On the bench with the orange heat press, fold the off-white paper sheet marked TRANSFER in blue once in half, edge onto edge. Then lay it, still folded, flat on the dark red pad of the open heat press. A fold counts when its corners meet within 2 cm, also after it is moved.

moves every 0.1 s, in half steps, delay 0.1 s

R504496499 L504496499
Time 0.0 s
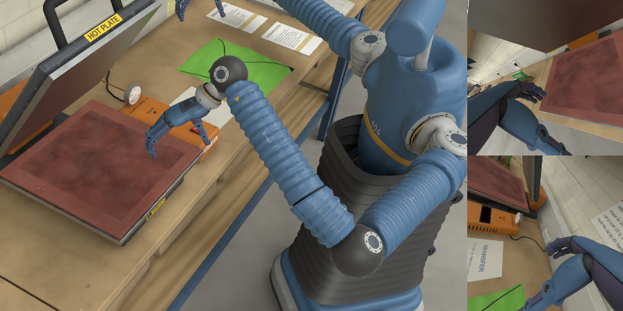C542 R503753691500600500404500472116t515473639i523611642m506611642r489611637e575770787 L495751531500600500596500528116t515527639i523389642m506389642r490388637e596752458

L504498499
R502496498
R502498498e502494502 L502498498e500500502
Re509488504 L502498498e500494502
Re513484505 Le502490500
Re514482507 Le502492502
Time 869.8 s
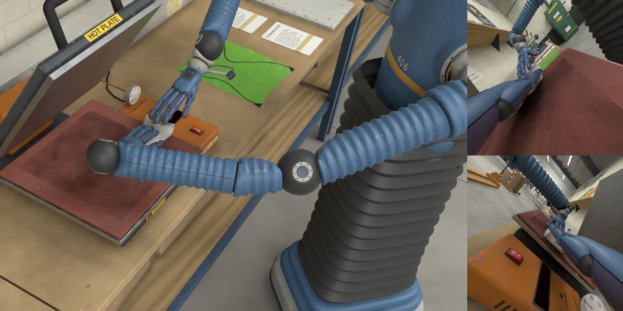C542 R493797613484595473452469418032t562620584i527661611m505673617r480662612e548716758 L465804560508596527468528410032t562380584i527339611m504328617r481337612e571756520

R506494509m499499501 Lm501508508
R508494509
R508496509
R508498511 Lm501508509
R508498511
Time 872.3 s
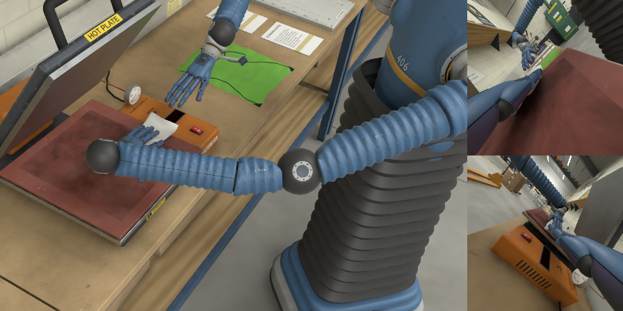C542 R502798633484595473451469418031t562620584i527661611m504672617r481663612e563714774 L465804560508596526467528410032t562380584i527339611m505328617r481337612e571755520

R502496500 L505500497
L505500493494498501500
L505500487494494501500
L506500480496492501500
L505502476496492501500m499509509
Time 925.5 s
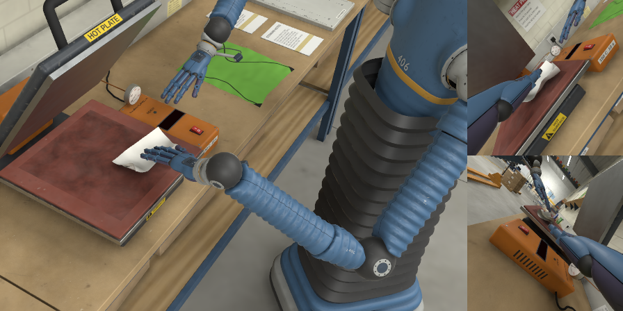C542 R499799639484595473452469418031t562620584i527661611m504673617r482663612e566712776 L496794536480597516572525435031t562380584i527339611m505328618r482337612e627809499

L498522511
L501514504
L502510500
L502510500
L502510498
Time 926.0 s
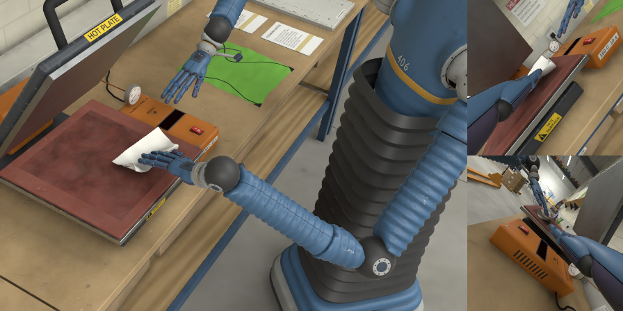C542 R499799639484595473452469418031t562620584i527661611m504673617r482663612e566712776 L495800538480597515573525436031t562380584i527339611m505328618r482337612e628811501

L502510498
L504512499
L504512501500498500500
L511506504500490500500
L518502508500484500500
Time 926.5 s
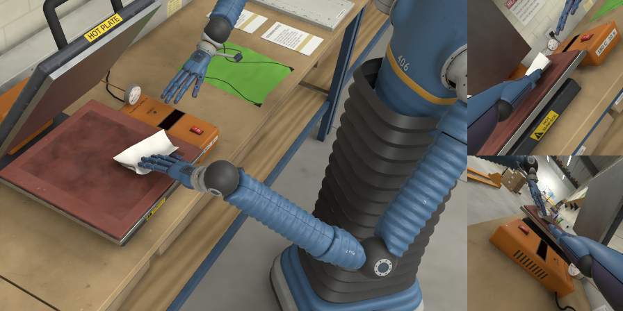C542 R499799639484595473452469418031t562620584i527661611m504673617r482663612e566712776 L495803538480597515574525437033t562380584i527339610m505326616r482337612e630812502

L523500512498480500500m499502502
L523500512498480500500m499503502
L523498512500480498500i500501501m499503503
L521498514500478498500
L522498516498478498500m500503504
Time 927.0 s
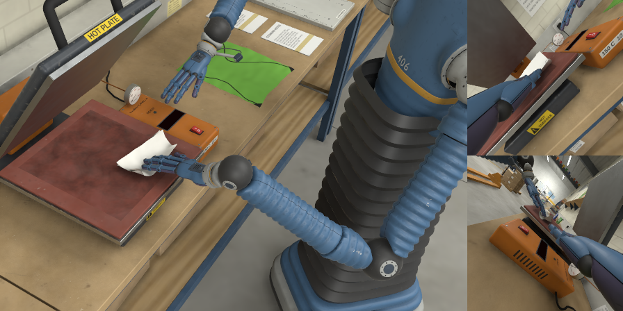C542 R499799639484595473452469418031t562620584i527661611m504673617r482663612e566712776 L500803541477597511584526452032t562380584i527339610m504326615r482337612e637818506

L522498516498478498500i500501501r500501500e511530553
L519498514500480498500m500504504e505534574
L517496513500482498500e503526563
L512492508498488498500i500500501m500504504
L506490501m500503504
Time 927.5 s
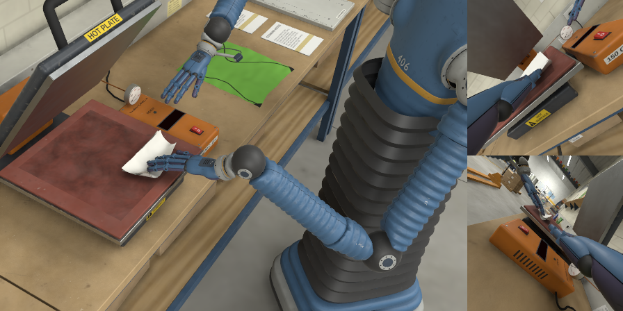C542 R499799639484595473452469418031t562620584i527661611m504673617r482663612e565712776 L504803545475597507591526467032t562380584i527340611m504327617r482338612e639824518

Lm500502503
L502494498
Li500500499
Lm500501501
hold
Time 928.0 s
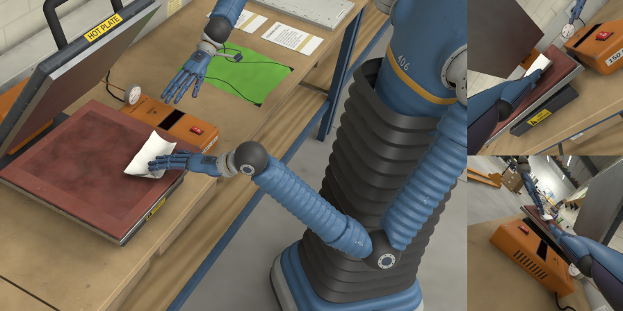C542 R499799639484595473452469418031t562620584i527661611m504673617r482663612e565712776 L505802545475597506591525468031t562380584i527340612m504329619r482338612e639824519

Lm500499500
L502496500
L504490497m500500499
L504486497m500500499
L504484497m500500499
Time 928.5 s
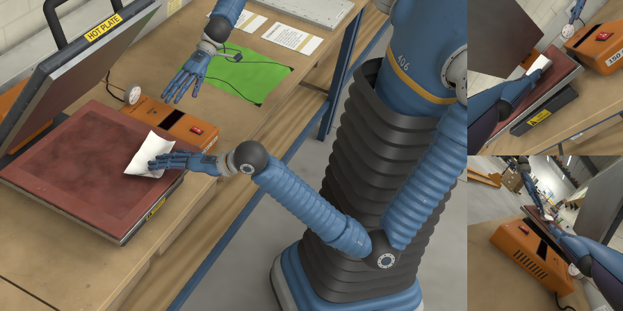C542 R499799639484595473452469418031t562620584i527661611m504673617r482663612e565712776 L505801545476597506592525468030t562380584i527339611m504330621r482338612e638824519

L502484500m500501501
L502484500m500496494
L504484497
L505480497
L507476494500502500500
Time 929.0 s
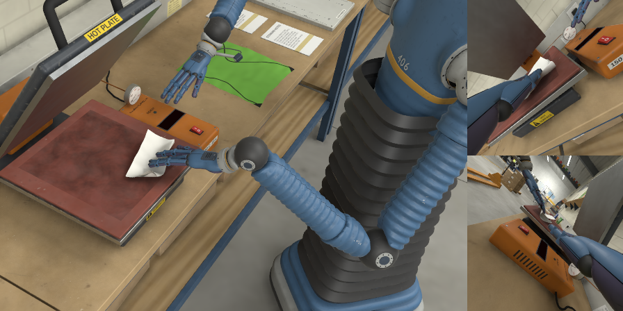C542 R499799639484595473452469418031t562620584i527661611m504673617r482663612e565712776 L505798545476597506592525468029t562380584i527339611m504332623r482338612e637823518

L511472492
L510468490500504500500
L510466490
L503468487500510500500
L493474485502520500500
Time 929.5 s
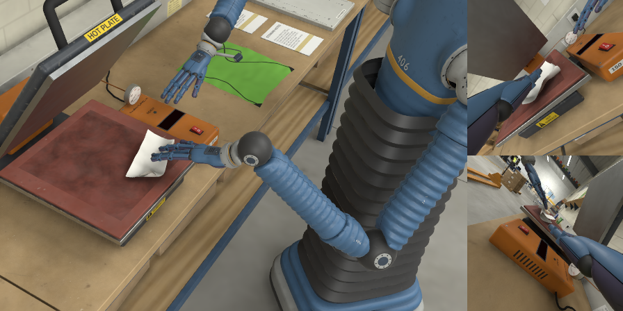C542 R499799639484595473452469418031t562620584i527661611m504673617r482663612e565712776 L507791543476597506591525466030t562380584i527339611m504332623r482338612e635821516

L479482480502528500500
L471488478502534500500
L465490479500536500500
L465488479500538500500
L465488479502538500500
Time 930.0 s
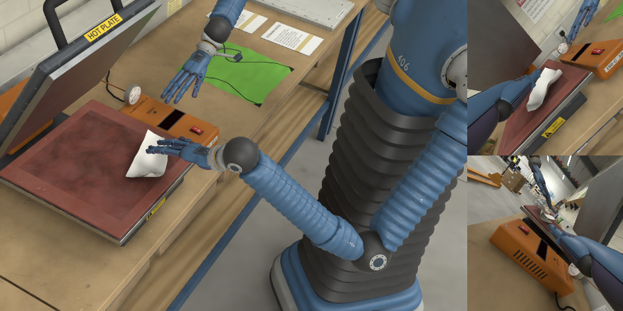C542 R499799639484595473452469418031t562620584i527661611m504673617r482663612e565712776 L500787539479597513577524441030t562380584i527339611m504332623r482338612e624811507

L465488479502538502500
L465490481500538500500
L465490481500538500500
L463490481502538500500
L463490481502538500500
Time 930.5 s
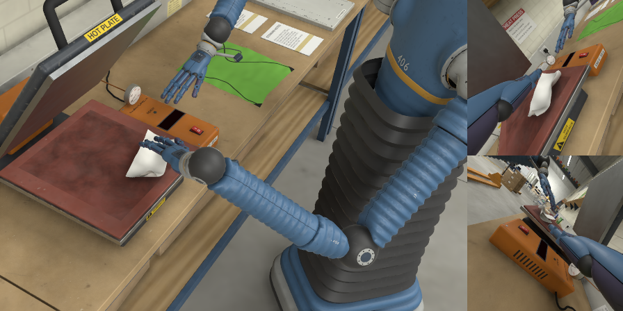C542 R499799639484595473452469418031t562620584i527661611m504673617r482663612e566712776 L490785534485597520551525418030t562380584i527339611m504332623r482338612e611799502

L465488479500538500500
L465488479500538500500
L465488481500538500500
L465488481500538500500
L463490481500538500500
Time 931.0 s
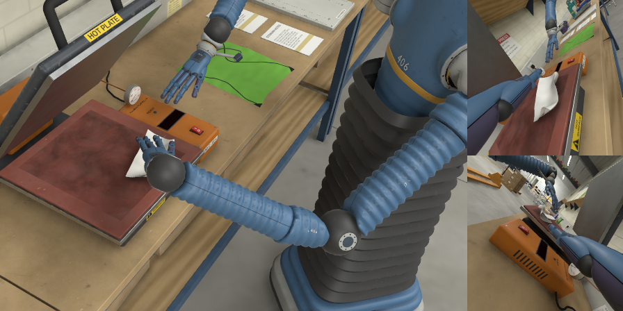C542 R499799639484595473452469418031t562620584i527661611m504673617r482663612e566712777 L481784530493597524522525406030t562380584i527339611m504332623r482338612e598786501

L464490483500538500500e436402495
L464490483500538500500e436386489
L465488479498538500500e434376497
L474490483500528500500e443400512
L490490490500514500500
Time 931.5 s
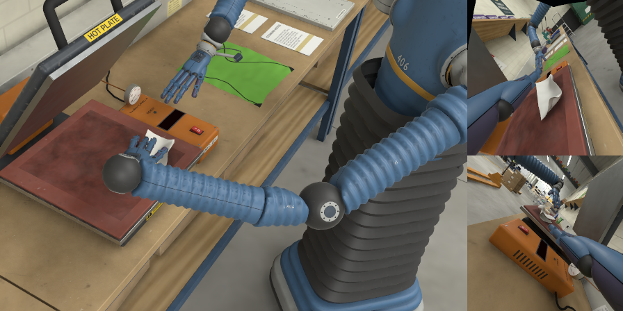C542 R499799639484595473452469418031t562620584i527661611m504673617r482663612e566712777 L470782525503597525484525405030t562380584i527339611m504332623r482338612e579755501

hold
L504496499
R504496497
R511498494 L502506508500506500500
R528504486 L501524524500518500500e475472528
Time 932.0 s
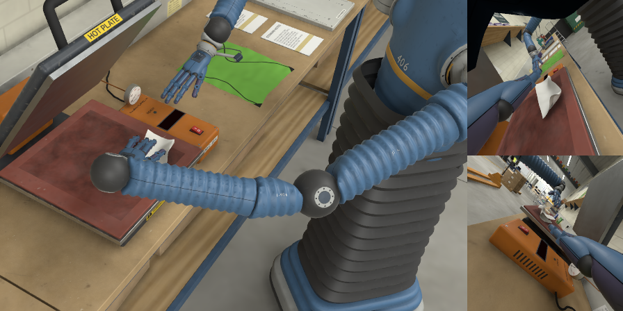C542 R499799639484595473452469418031t562620584i527661611m504673617r482663612e566712777 L469781524504597525481526405030t562380584i527339611m504332623r482338612e578753502

R539508480 L500534537500526500500e467462538
R545508478 L501534535500528500500e464458544
R544508476 L501530526500520500500e471468539
R544506476 L505526513e484484522
R542510477 L506522507e493494514
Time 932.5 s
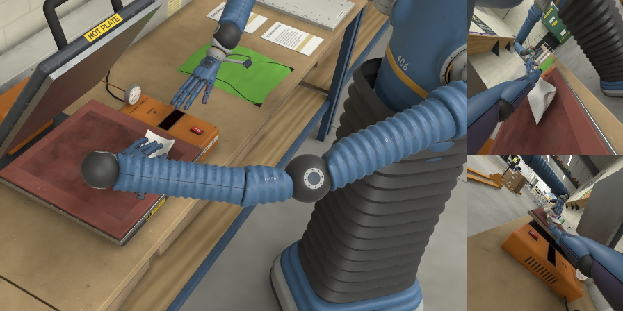C542 R509802633484595473452469418031t562620584i527661611m504673617r482663612e566719776 L469790532509597524463526411030t562380584i527339611m504332623r482338612e573747507

R536512476 L506522507e495498515
R530520479 L506520507e493496514
R527522482 L506520507e493494514
R520518488 L503514504e491492516
L502510502e489490517
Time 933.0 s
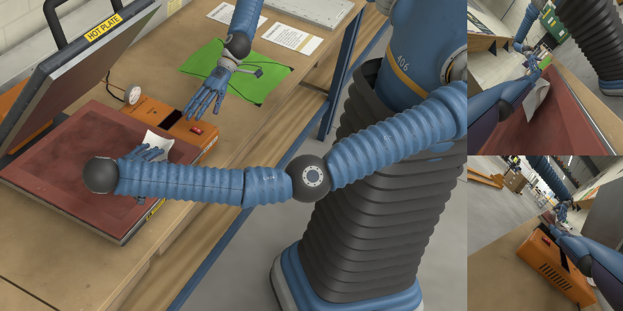C542 R517807628484595473452469418031t562620584i527661611m504673617r482663612e565725775 L469797534509597524463526411030t562380584i527339611m504332623r482338612e573748508

L502508502e490490519
R504496497 L504508499
L502506500
L502508500
L502508502
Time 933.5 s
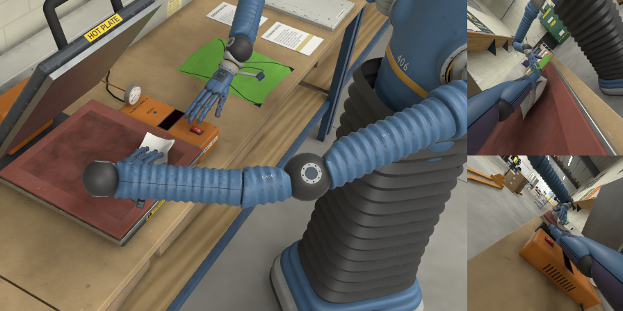C542 R517807628484595473452469418031t562620584i527661611m504673617r482663612e565726774 L469800534509597524463526411030t562380584i527339611m504332623r482338612e572747509

L502508500
L504508499m500496495
L504508499m500501499
L505508505498502502500m500500498
L507506513498504502500m500500498
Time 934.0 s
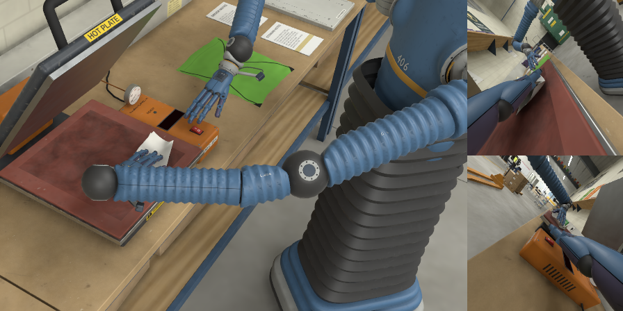C542 R517807628484595473452469418031t562620584i527661611m504673617r482663612e565726775 L468803534510596525463527411031t562380584i527339611m504329619r482338612e572747511

L508506519498504500500m500500497
L509504525496504501500m500500497
L510500527496506501500m500498493
L512498526496506501500i500500501m500498495
L512498526498506500500m500498498
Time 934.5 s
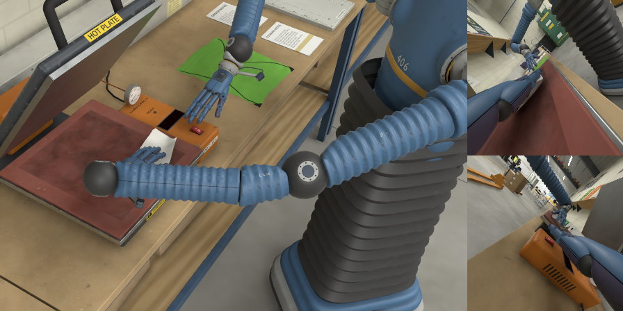C542 R517808628484595473452469418031t562620584i527661611m504673617r482663612e565726775 L469804540510596525459527413032t562380584i527339610m504327614r482337612e572749512

L512496526498506500500m500498500r500500501
L510496527498506502500i500502502e494494509
L510498527498506502500i500502502m500502504e493492508
L511498524500504500500m500504506e492494512
L512498526500504500500i500503503r500502502
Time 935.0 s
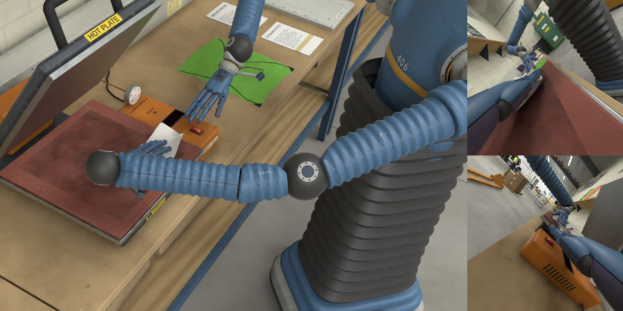C542 R517807628484595473452469418031t562620584i527661611m504673617r482663612e565726774 L471804547511597523454526415034t562380584i527338610m504325614r482336611e572750511

L509498525498506500500
L509498525498506500500m500503503
L508498521498504502500i500502503m500503504
L506500511498502502500
Lm500503504
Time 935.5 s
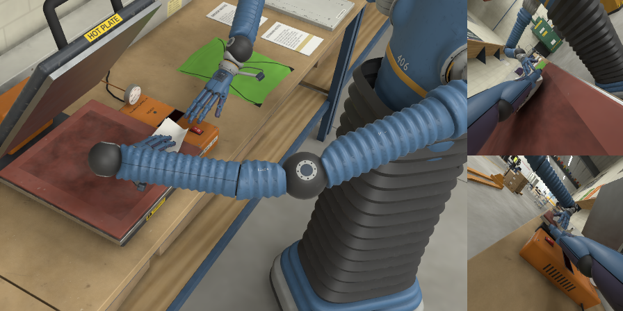C542 R517808628484595473452469418031t562620584i527661611m504673617r482663612e565726774 L473804554513596523450526417032t562380584i527339611m504326616r482338613e572751512

Lr499500500
Li499502502m501504504
R497498495
R487502488 Lm501504505
R482506481 Lm501504505
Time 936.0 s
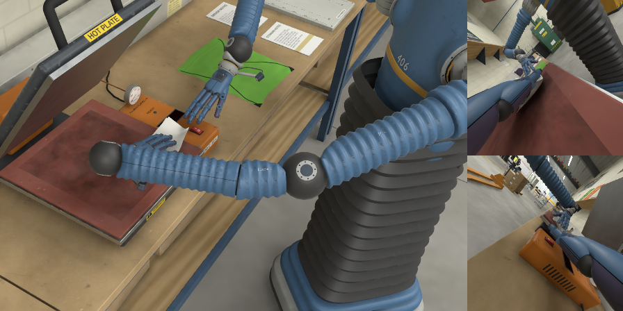C542 R516808627484595473452469418031t562620584i527661611m504673617r482663612e564726774 L473804554513596523450527417032t562380584i527339611m504327616r481337612e572751513

R479508480 L504502497m501505505r501500500
R481506479
R483502477 Lm501506506
R485500477
R489498476 Lm501506507
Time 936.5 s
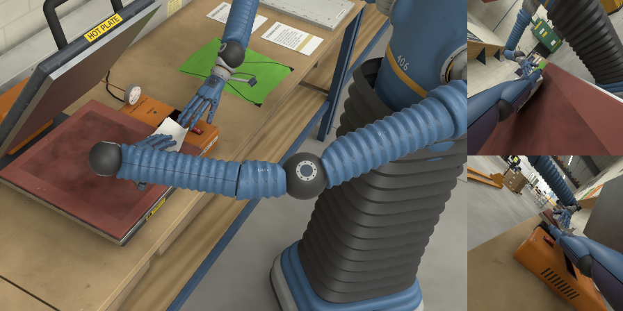C542 R511810622484595473452469418031t562620584i527661611m504673617r482663612e559728769 L473804554513596524450527417032t562380584i527339611m504327616r482337612e572751513

R489496476
R489496476
R491492477 Lm502506507
R495490485 Lm502507508
R496486493
